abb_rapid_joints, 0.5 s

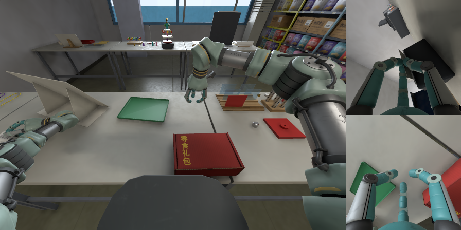R joints 105 22 -97 79 -118 102 23, 610 -108 162, 20 1 -98, -98 -3 -20, 29, tips 0 -23 146, 20 12 147, -20 11 146. L joints 59 53 -70 51 43 -129 153, 448 764 80, -31 95 -6, 2 -6 -100, 0, tips 0 7 145, 5 -4 144, -4 -3 145. Torso joints 248. Base. Head 0 42. Camera 109 2 510, 73 0 -68, 0 -100 0
T_ROB_R: MoveAbsJ [104.9,22.1,-96.6,79.0,-117.9,102.2,23.2], vmax, fine, tool0;
T_ROB_R: g_MoveTo 29.4;
T_ROB_R: Set_thumb [0.0,-22.7,146.4];
T_ROB_R: Set_index [19.6,11.5,146.8];
T_ROB_R: Set_middle [-19.8,11.1,146.2];
T_ROB_L: MoveAbsJ [59.2,53.1,-70.3,51.0,43.0,-128.7,153.3], vmax, fine, tool0;
T_ROB_L: g_MoveTo 0.0;
T_ROB_L: Set_thumb [0.0,6.6,145.3];
T_ROB_L: Set_index [5.3,-4.0,144.2];
T_ROB_L: Set_middle [-4.2,-3.3,145.2];
Set_torso [248.1];
Set_base [0.0,0.0,0.0];
Set_head [0.0,42.5];

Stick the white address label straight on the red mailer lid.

T_ROB_R: MoveAbsJ [104.9,22.1,-96.6,79.1,-117.9,102.2,23.3], vmax, fine, tool0;
T_ROB_R: g_MoveTo 29.5;
T_ROB_R: Set_thumb [0.0,-22.8,145.7];
T_ROB_R: Set_index [20.0,11.6,147.3];
T_ROB_R: Set_middle [-20.1,11.2,146.3];
T_ROB_L: MoveAbsJ [62.2,52.3,-72.2,49.6,40.2,-124.3,148.9], vmax, fine, tool0;
T_ROB_L: g_MoveTo 39.8;
T_ROB_L: Set_thumb [0.0,-21.2,124.2];
T_ROB_L: Set_index [-26.3,15.4,113.2];
T_ROB_L: Set_middle [28.4,16.6,110.7];
Set_base [-0.1,0.0,0.0];
